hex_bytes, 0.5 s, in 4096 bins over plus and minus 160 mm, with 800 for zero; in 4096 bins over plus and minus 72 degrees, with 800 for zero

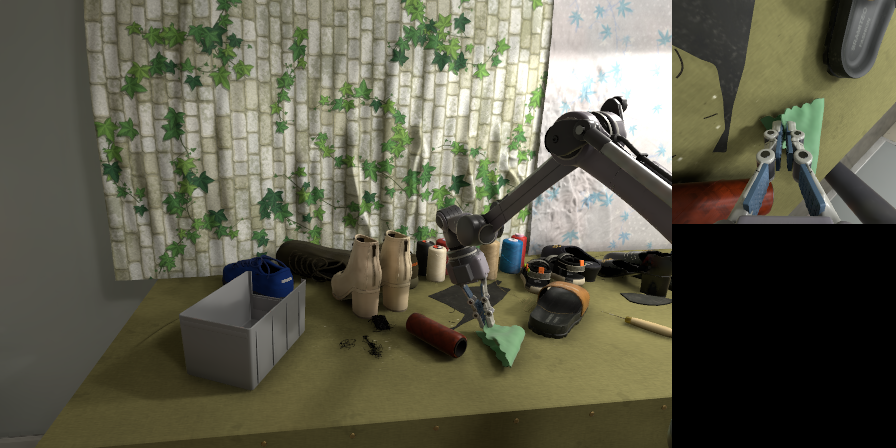R 334 436 836, 35 91 -22, 77 -41 -48, 3. Camera 477, 0 26 97, 100 -1 0

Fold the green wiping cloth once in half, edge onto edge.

7EA76886D800800800FEE
